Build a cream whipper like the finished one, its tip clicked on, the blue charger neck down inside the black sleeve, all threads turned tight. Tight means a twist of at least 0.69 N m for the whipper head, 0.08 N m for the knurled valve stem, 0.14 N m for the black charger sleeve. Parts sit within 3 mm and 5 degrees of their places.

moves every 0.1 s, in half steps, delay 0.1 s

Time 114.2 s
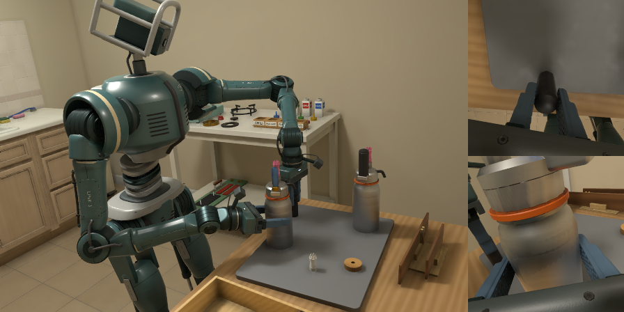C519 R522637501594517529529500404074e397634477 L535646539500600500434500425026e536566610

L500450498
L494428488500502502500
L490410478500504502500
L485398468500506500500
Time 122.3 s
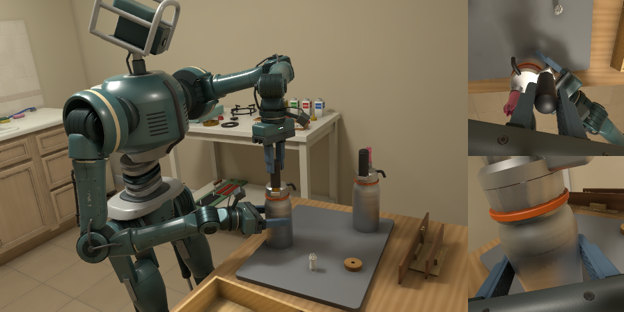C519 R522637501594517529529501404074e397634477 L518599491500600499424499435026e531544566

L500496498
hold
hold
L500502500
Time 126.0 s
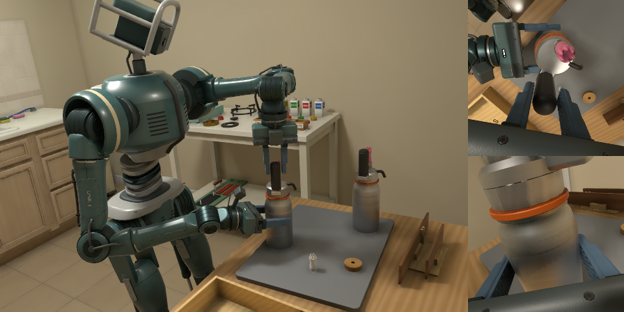C519 R522637501594517529529500404074e397634477 L519601491500600500600500501032e532552565

L500500498500474500500
L500498498502426500500
L500498498502392500500
L500498500502382502500
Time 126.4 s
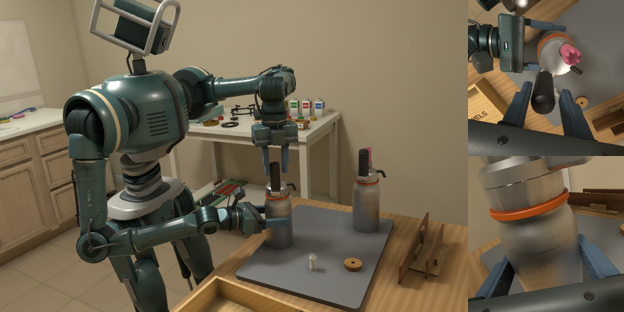C519 R522637501594517529529500404074e397634477 L519601491500600500596500527036e532552565

L500500500502382502500
L500500500502382502500
L500500500502382502500
L500500500502382502500
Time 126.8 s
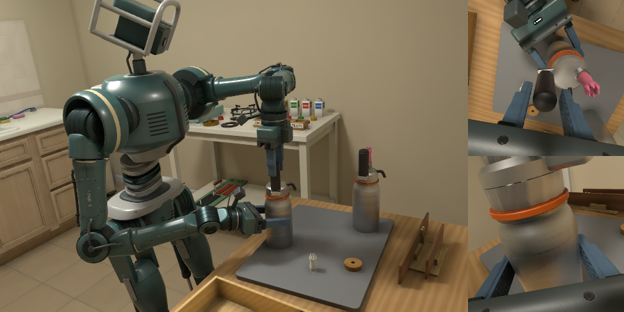C519 R522637501594517529529500404074e397634477 L518601491500600500539500592036e532550565

L500500500502380502500e498484500
L500500500504382502500
L500500500504382502500
L500500500502382502500
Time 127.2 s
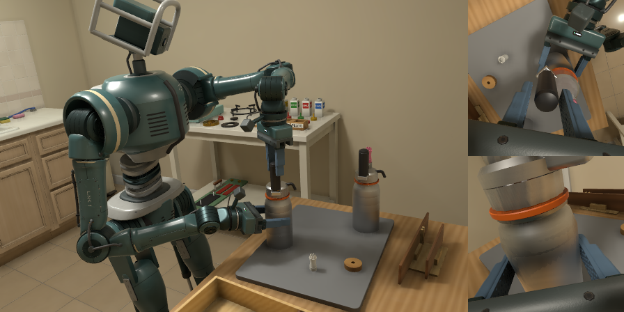C519 R522637501594517529529500404074e397634477 L519601491500600500453500588036e532548565

L500500500502382500500
L500500500502380500500
L500500500502382502500
L500500500502382502500
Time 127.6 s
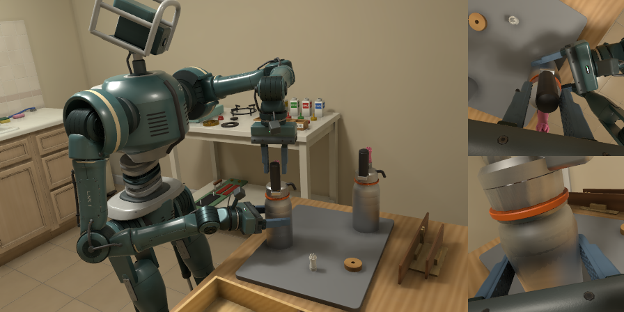C519 R522637501594517529529500404074e397634477 L518601491500600500402500518036e532546565

L500500498502380502500
L500500498502382502500
L500500500504382502500
L500500500504382502500
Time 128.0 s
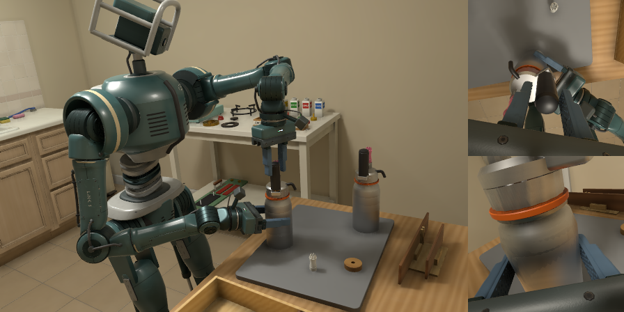C519 R522637501594517529529500404074e397634477 L518601491500600500425500434036e531544566

L500500500502382500500
L500500500502380500500
L500500500502406502500
L500500500502456502500
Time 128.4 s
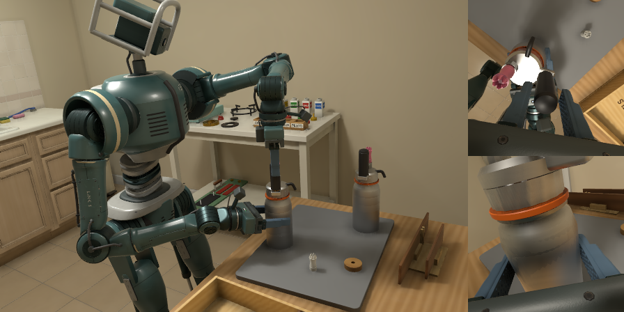C519 R522637501594517529529500404074e397634477 L518601491500600500505500400036e531541566

hold
hold
L502500500500502500464
hold
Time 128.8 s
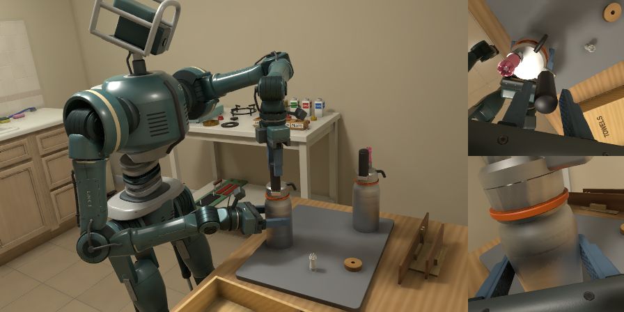C519 R522637501594517529529500404074e397634477 L518601491500600500524500403036e531541565

hold
hold
L500500500498508500500
L500500500498550498500
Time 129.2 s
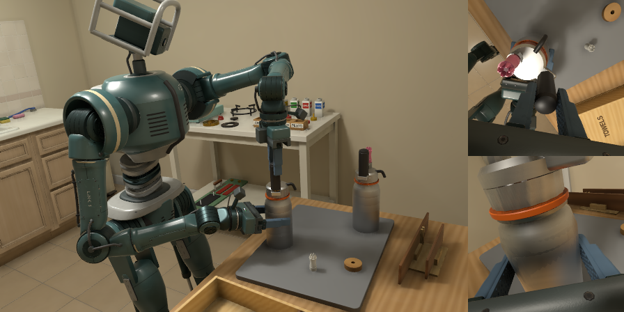C519 R522637501594517529529500404074e397634477 L519601491500600500524500403026e531541565

L500502498498594498500
L500502498498614498500e502508500
L502502500496618498500
L502502500496618500500
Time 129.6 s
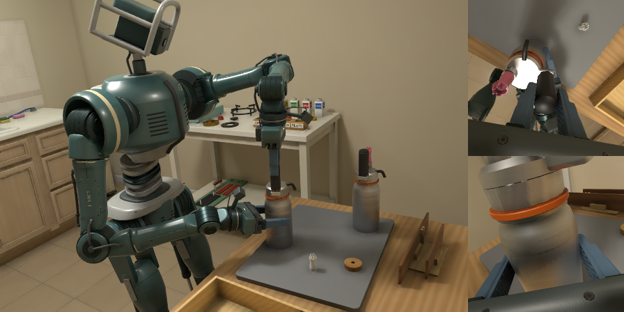C519 R522637501594517529529500404074e397634477 L518601491500600501466501406026e531543565

L502502500494618500500
L500502500494618498500
L500502500494620500500
L502502500494620500500
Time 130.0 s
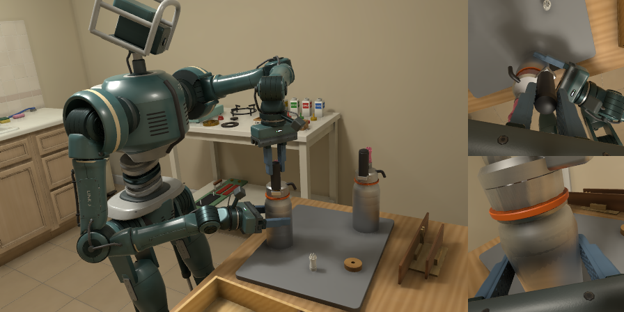C519 R522637501594517529529499404074e397634477 L518600491500600501405501468026e531545565

L502502500494618500500
L502502500496618500500e502506504
L502504500496618500500
L502504500496618500500
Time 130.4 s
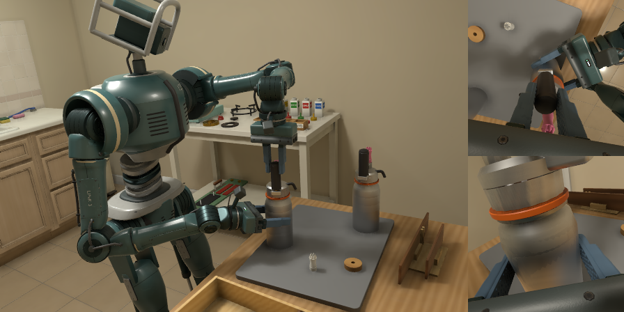C519 R522637501594518529529500404074e397634478 L518600491501600501416500554026e532547565

L502504500496618500500
L502502500496618500500
L502502500496618500500
L502502500496620500500
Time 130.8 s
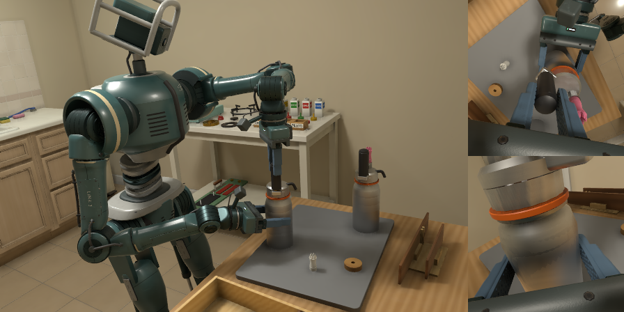C519 R522637501594518529529500404074e397634478 L518600491500600500490500599026e532549565

L502502500496620500500e502504504
L502502498496618500500
L502502498496618500500
L500502498496620500500
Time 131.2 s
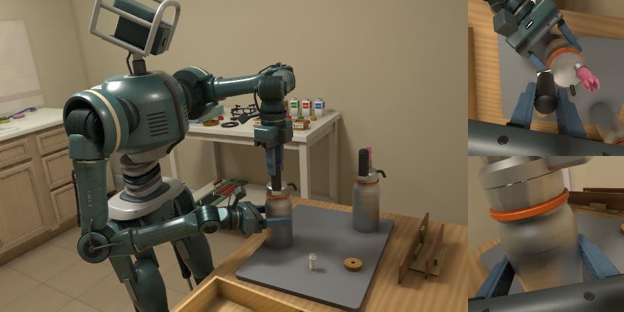C519 R522637501594518529529500404074e397634478 L518601491500600501572499570026e532550565

L500502498496610500500
L500502498496568500500
L500502500498524502500
hold
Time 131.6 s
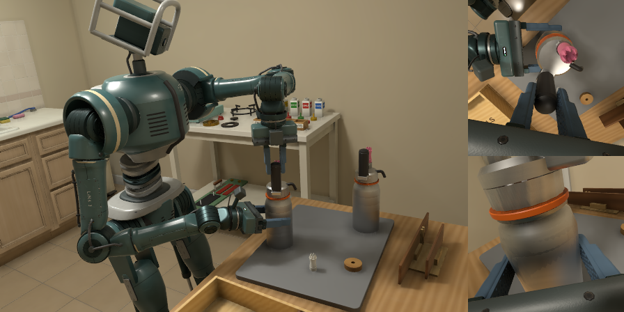C519 R522637501594517529529500404074e397634477 L518601491501600501600499503026e532552565

hold
L500502498498500502510
hold
hold
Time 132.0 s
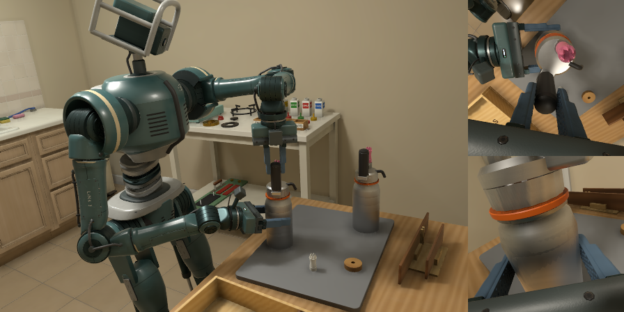C519 R522637501594517529529500404074e397634477 L518601491501600501600499501026e532552565

hold
L500500500500492500500
L500498500500450500500
L500498500502406502500
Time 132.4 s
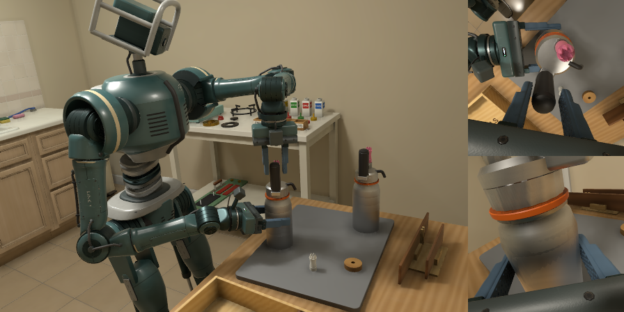C519 R522637501594517529529500404074e397634477 L518601491500600500600500503036e532552565

L500498500502386502500
L500500500502382502500e498484498
L500500500502380502500
L502500500502382502500
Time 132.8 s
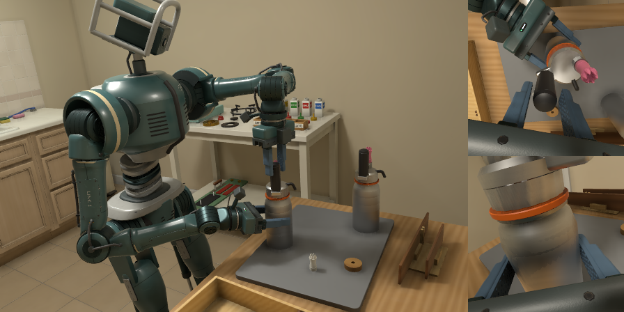C519 R522637501594517529529500404074e397634477 L518601491500600500568500573036e532550565

L500500500504380502500
L500500500504382502500
L500500500502382500500
L500500500502382500500
